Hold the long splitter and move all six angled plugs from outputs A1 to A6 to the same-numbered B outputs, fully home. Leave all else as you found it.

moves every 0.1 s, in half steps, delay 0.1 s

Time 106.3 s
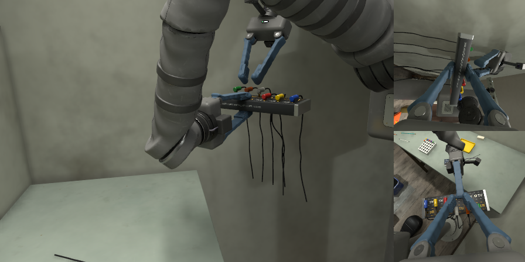C516 R529527448460577450421500562018e625434493 L526540448563492577494400494024e511473366

L468486546497498499500
R502500499 L481478527
L492470514
L497466506
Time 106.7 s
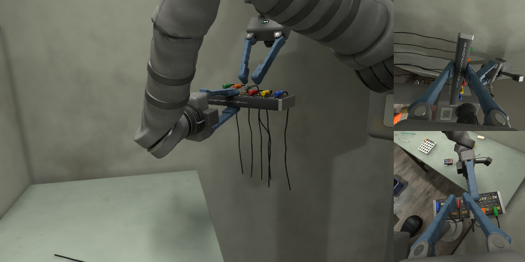C516 R529527448460577449421500562018e625434493 L521539457563494578495400496024e509474369

L499466503
L500470500502500499500
L500478500
L502486499
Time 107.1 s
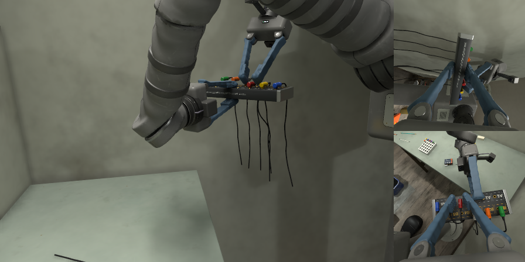C516 R529527448460577449421500562018e625434494 L520534457562494578495400496024e511471368

hold
hold
hold
L500498500
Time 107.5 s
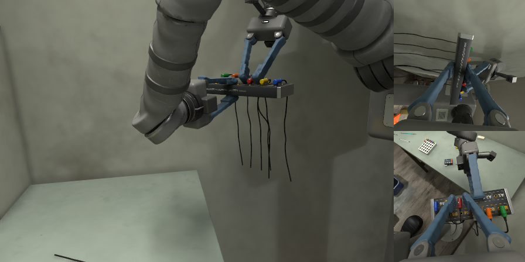C516 R529527448460577449421500562018e625434494 L520533457562494578495400496024e512470368

hold
hold
hold
hold
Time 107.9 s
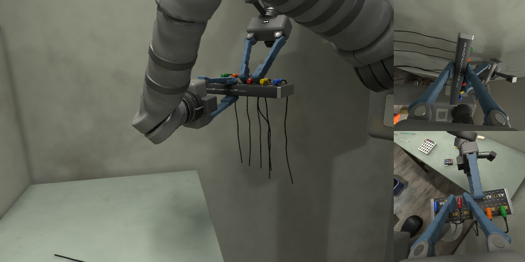C516 R529527448460577449421500562018e625434494 L520533457562494578495400496024e512470368

hold
hold
R500500500500500500482 L500498500503500498500
L500496500507500496500
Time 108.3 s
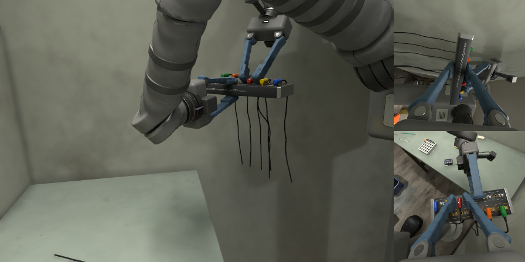C516 R529527448460577449421500562018e625434494 L520533457562494578495400496024e512470368

hold
hold
L500498500502500499500
hold
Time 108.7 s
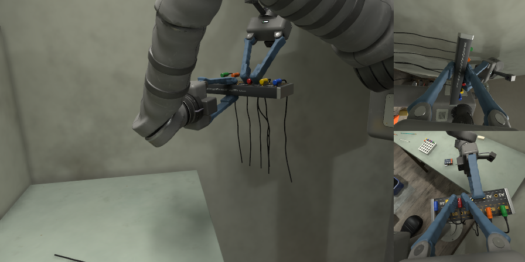C516 R529527448460577449421500562009e625434494 L520532457562491578494400493024e511472367

L500500500
L500504500
L500508500
L500512500e493506508
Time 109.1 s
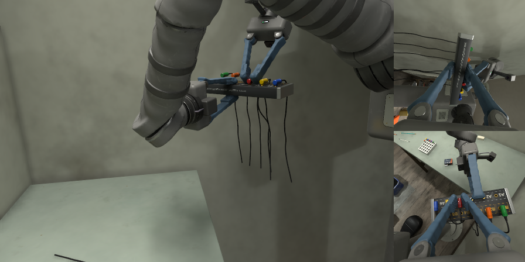C516 R529527448460577449421500562009e625434494 L520533457562491578494400493024e511472367

L500516500
L500520500
L500524500
L499526498
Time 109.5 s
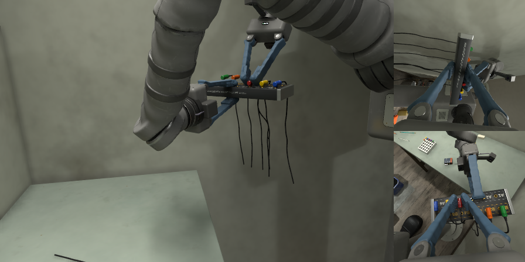C516 R529528448461577450421500562009e625434494 L520534457562490578493400493024e510473368

L499526498
L500520500
L499514498
L495508496
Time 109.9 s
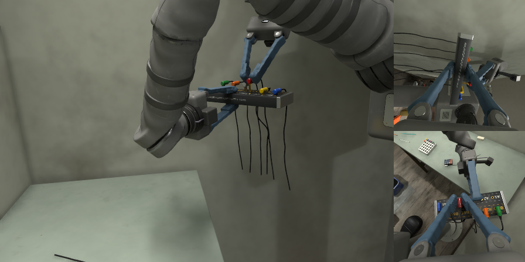C516 R529527448460576449421500562009e625434494 L520538457562491578495400493024e508475368

L490504487
L484500479
L477498472
L475494468
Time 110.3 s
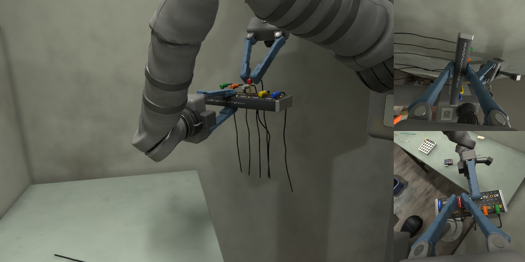C516 R529527448460577449421500562009e625434494 L519540456562491578495400493024e508477368

L480492472
L484490479
hold
hold
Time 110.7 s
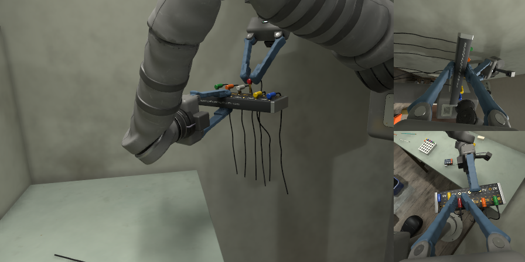C516 R529527448460577449421500562009e625434494 L515539451562491578495400493024e509477366

hold
hold
hold
hold
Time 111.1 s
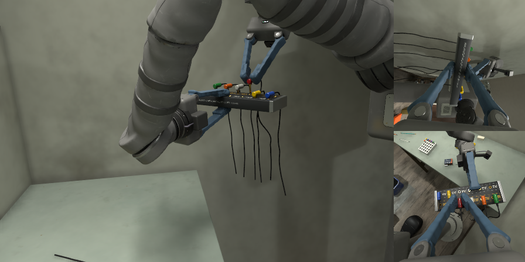C516 R529527448460577449421500562009e625434494 L515538451562491578495400493024e509477365

hold
hold
hold
hold
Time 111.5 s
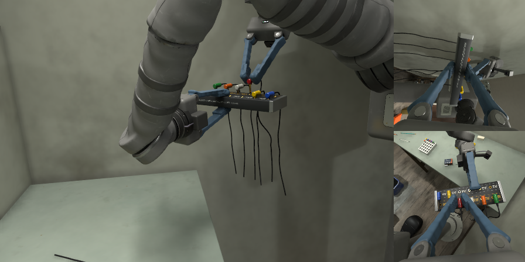C516 R529527448460577449421500562009e625434494 L515538451562491578495400493024e509477365

hold
hold
hold
hold
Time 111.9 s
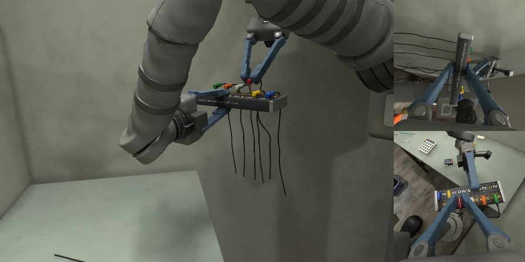C516 R529527448460577449421500562009e625434494 L515538451562491578495400493024e509477365

hold
hold
hold
hold
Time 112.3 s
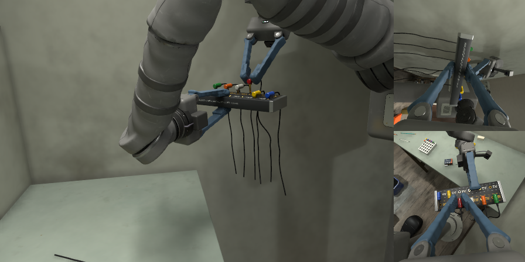C516 R529527448460577449421500562009e625434494 L515538451562491578495400493024e509477365

hold
hold
hold
hold
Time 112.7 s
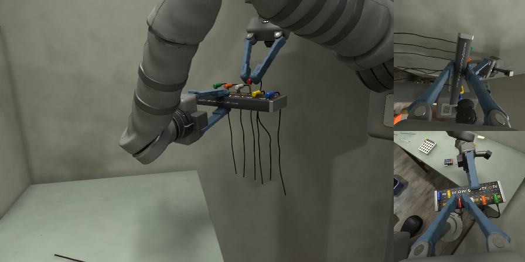C516 R529527448460577449421500562009e625434494 L515538451562491578495400493024e509477365

hold
hold
L502496499503500498500
L502494499
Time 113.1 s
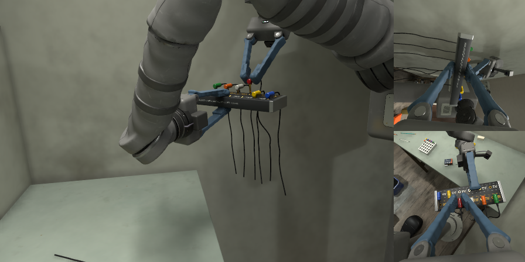C516 R529527448460577449421500562009e625434494 L515538451562491578495400493024e509477365

L502492499
L502492499502500496500
L500490500
L500490500501500497500
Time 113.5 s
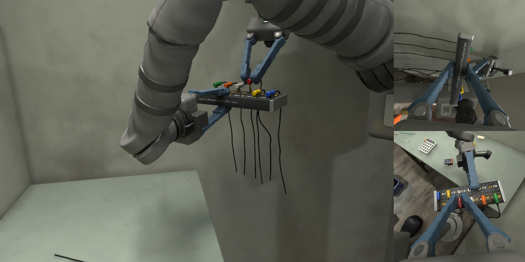C516 R529527448460577449421500562009e625434494 L515537451562490578494401491024e510477365

hold
hold
hold
R500504500500500500500
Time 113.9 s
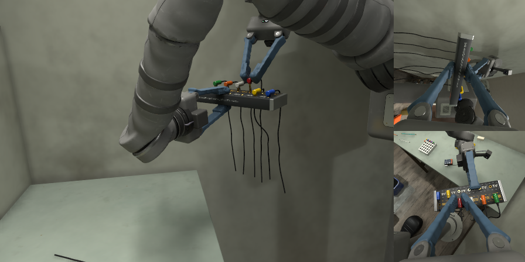C516 R529527448460576449421500562009e625433494 L515537451562490578495401492024e510477364

hold
hold
hold
hold
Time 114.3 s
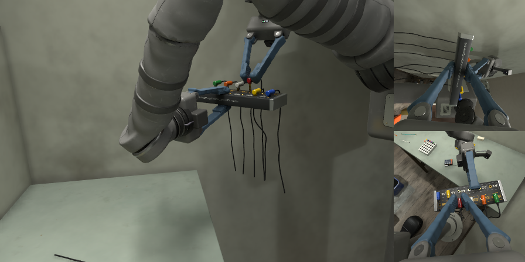C516 R529527448460576449421500562009e625433494 L515537451562490578495401491024e510477364

hold
hold
hold
hold
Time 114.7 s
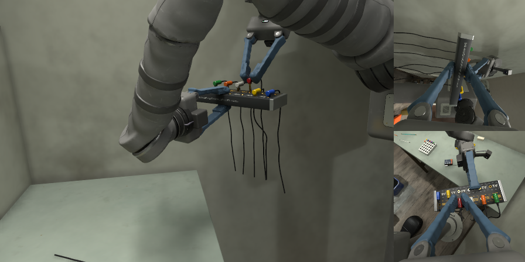C516 R529527448460576449421500562009e625433494 L515537451562490578495401491024e510477364

hold
hold
hold
hold
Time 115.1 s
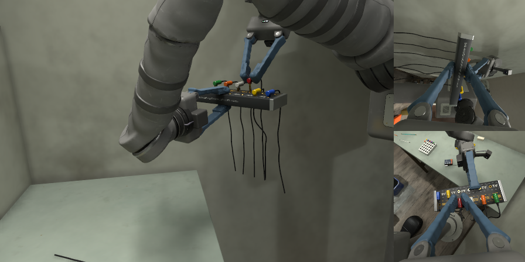C516 R529527448460576449421500562009e625433494 L515537451562490578495401491024e510477364

hold
L503500501
L503502501
hold
L501502502
L501500502
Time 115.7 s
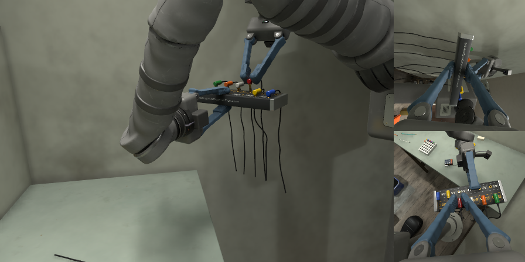C516 R529527448460576449421500562009e625434494 L515537451562489578494401491024e510477364

L501498502
L501496502
L500494500
hold
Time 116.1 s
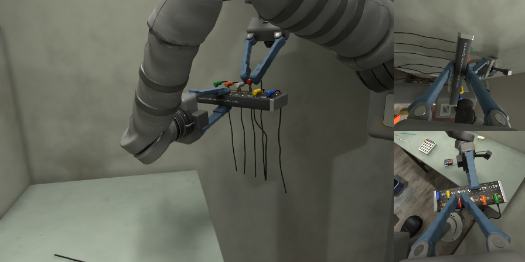C516 R529527448460576449421500562009e625434494 L515537451562489578494401491024e510477364

L500494500
hold
hold
hold
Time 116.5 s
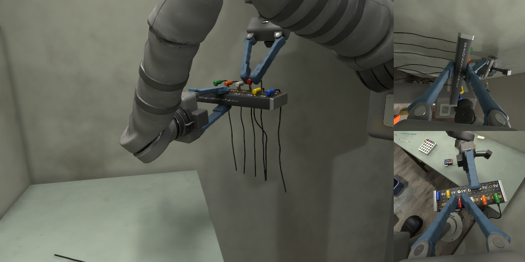C516 R529527448460576449421500562009e625434494 L515537451562489578494401491024e510477364

L501494502
L501492502501500497500
L501490502
L502488499
L502488499500500496500
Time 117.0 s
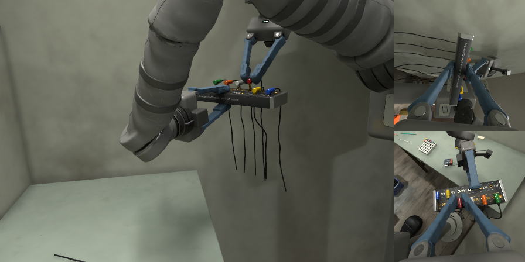C516 R529527448460576449421500562009e625434494 L515536451562489578494401491024e510476364

L502488499
L503488501
L503488501
L503488501501500495500
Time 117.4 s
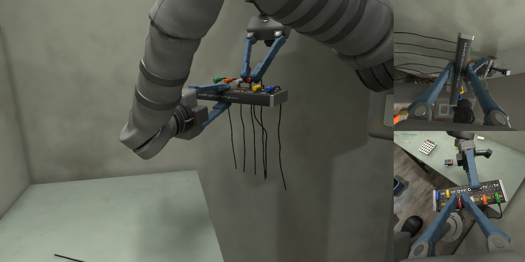C516 R529526448460576449421500562009e625433494 L515535451562490578494401492024e511475364

L501490502
hold
hold
hold
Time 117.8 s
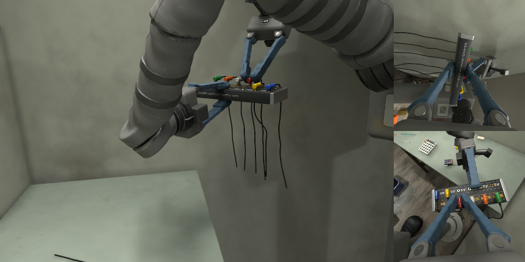C516 R529527448460576449421500562009e625433494 L515534451562489578493401492024e511475364

hold
hold
hold
L502502499
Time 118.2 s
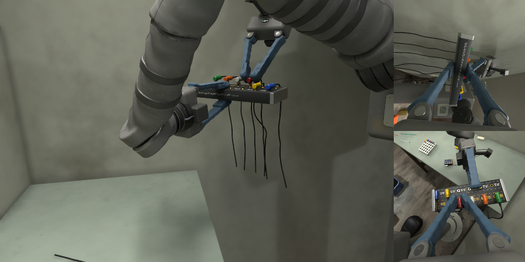C516 R529526448460576449421500562009e625433494 L515534451562489578493401492024e511475364

L502506499
L502508499
R499502498500500500510
R499500498500500500509
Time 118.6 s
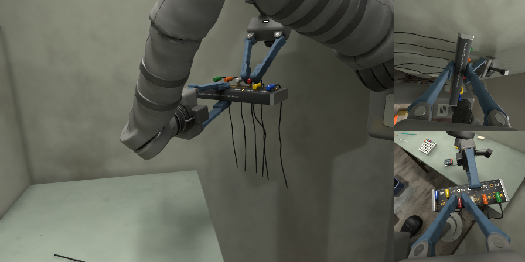C516 R529527448460576449421500562009e625434494 L515534451562488578492401491024e511476364

hold
L501500502
R500498500
hold
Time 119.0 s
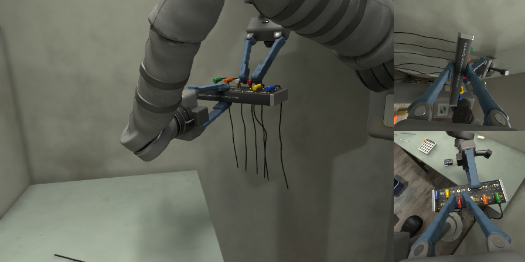C516 R529527448460577449421500562018e625434494 L515535451562488578492401491024e510476364

hold
hold
hold
L500500500
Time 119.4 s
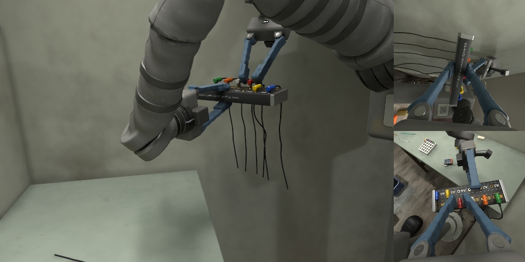C516 R529527448460576449421500562018e625434494 L515535451562488578492401491024e510476364

L500502500
L500508500
L500512500
L500516500
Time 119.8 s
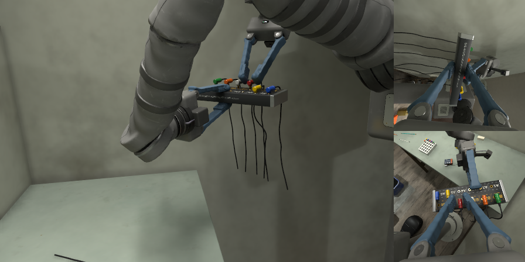C516 R529527448460576449421500562018e625434494 L515536451562488578492401491024e510477364

L501518502
L499514507
L499512514
L497506527498500501500e490500519
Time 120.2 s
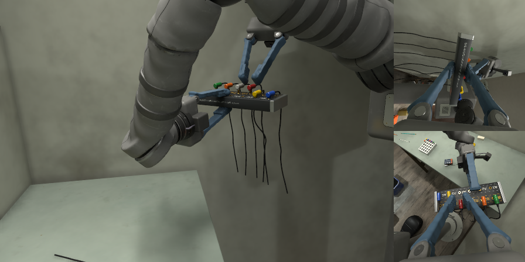C516 R529527448460576449421500562018e625434494 L515539451562488578492401491024e509479364

L497502539498500504500
L495500547
L494498550498498504500
L494492542
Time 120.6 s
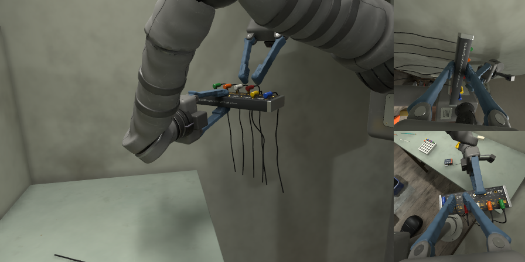C516 R529527448460577449421500562018e625434494 L515539457562490578494401492024e507479367

L496486532499498503500
L498480520
L499478510500500500500
L499474503
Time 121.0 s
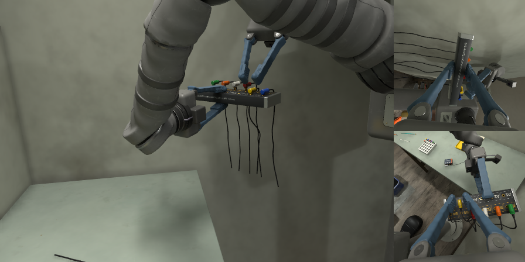C516 R529527448460577449421500562018e625434494 L514537462562492578496400493024e507478370

L500470500
L500472500
L500478500
L501486502
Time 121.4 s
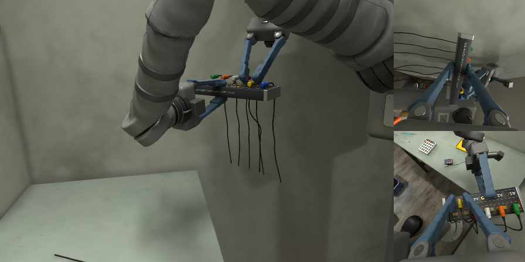C516 R529527448460576449421500562018e625434494 L514534462562492578496400493024e508475370

hold
hold
hold
hold
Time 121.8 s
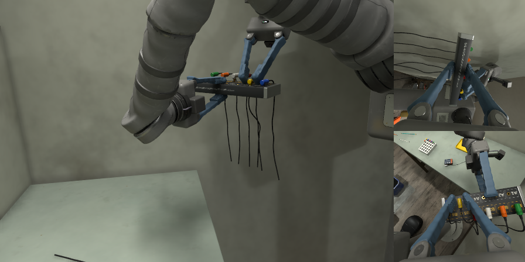C516 R529527448460576449421500562018e625434494 L514532462562492578496400493024e508475369

hold
hold
hold
hold
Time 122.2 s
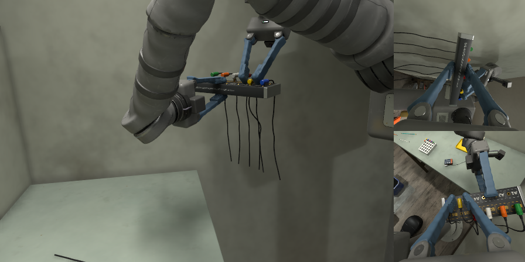C516 R529527448460576449421500562018e625434494 L514532462562492578496400493024e508475369

R500500500500500500482 L499498498501500497500
hold
L499498498500500496500
L500498500
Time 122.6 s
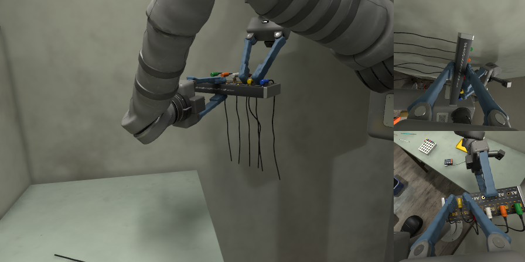C516 R529527448460576449421500562018e625434494 L514532462562491578495400493024e508475369

L500498500501500497500
hold
L500500500
L500504500
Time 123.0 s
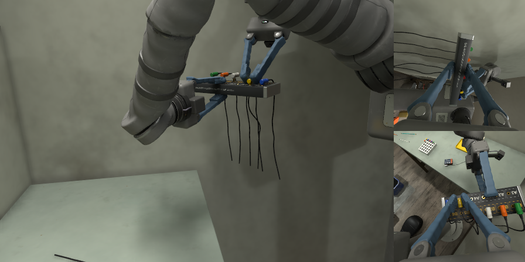C516 R529527448460576449421500562009e625434494 L514532462561491578494400493024e508475369

L500508500
L500512500
L500516500
L500520500
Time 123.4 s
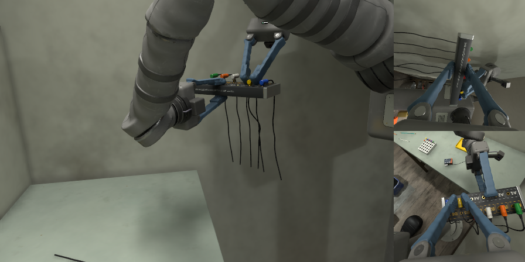C516 R529528448460577449421500562009e625434494 L514533462562490578493400493024e508476369

L500522500
L500524500502500503500
L497526499
L497526499
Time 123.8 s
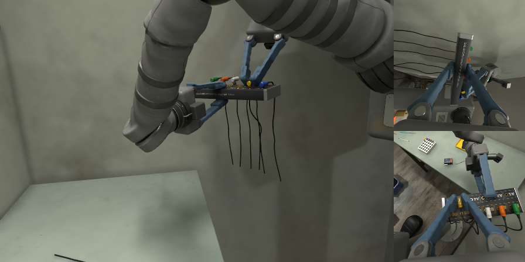C516 R529528448460577450421500562009e624434494 L514536462562490578491401494024e507478370

L496520498
L497510495
L490504487
L484500479
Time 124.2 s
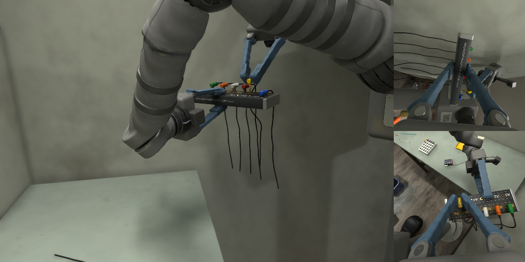C516 R529527448460576449421500562009e625434494 L513539462562491578494400493024e506480370

L477498472
L475494468
L480492472
L484490479
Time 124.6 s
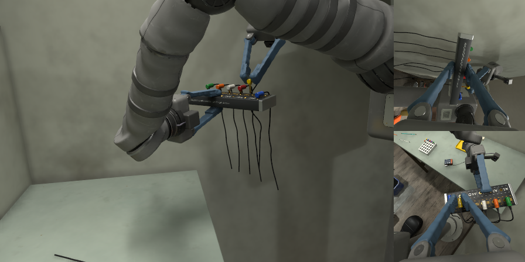C516 R529527448460576449421500562009e625434494 L510539458562491578494400493024e506481368

hold
hold
hold
hold
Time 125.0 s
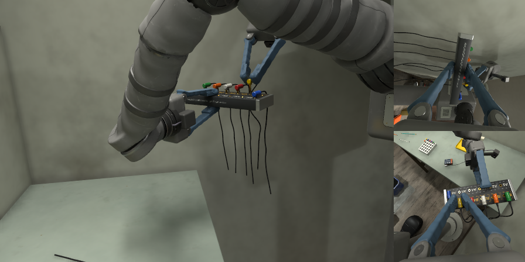C516 R529527448460576449421500562009e625434494 L508538456562491578494400493024e507481367

hold
L500498500
hold
hold
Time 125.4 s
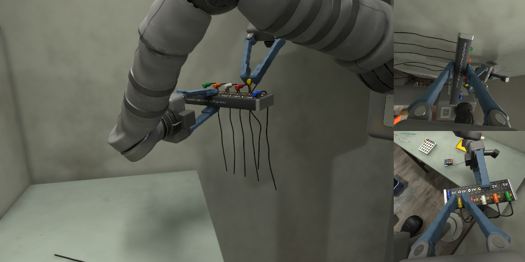C516 R529527448460576449421500562009e625434494 L508538456562491578494400493024e507481366

hold
hold
hold
hold
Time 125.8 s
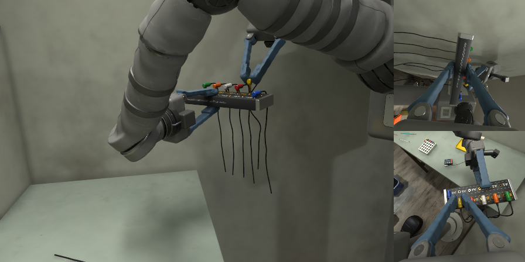C516 R529527448460576449421500562009e625434494 L508538456562491578494400493024e507481366

hold
hold
hold
hold
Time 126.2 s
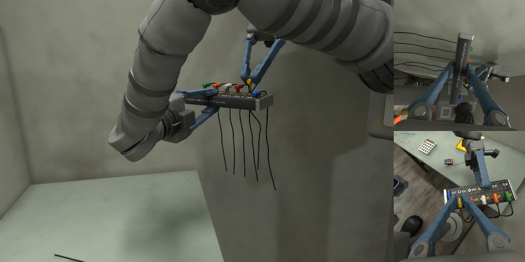C516 R529527448460576449421500562009e625434494 L508538456562491578494400493024e507481366

hold
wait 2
L502496499
L504496500499500498500
L504494500
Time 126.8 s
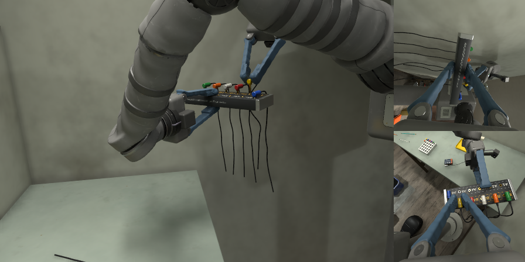C516 R529527448460576449421500562009e625434494 L508538456562491578494400493024e507481366

L503492501
L500490500
L500490500
hold
